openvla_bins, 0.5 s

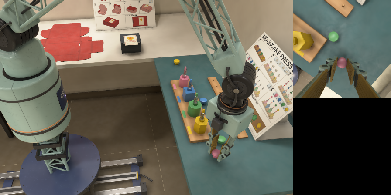R 263 201 931, 1 74 67, 61 53 -59, 32. Base. Camera 1627, 0 -74 -67

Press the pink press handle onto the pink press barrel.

91 60 137 128 128 128 33 128 128 128
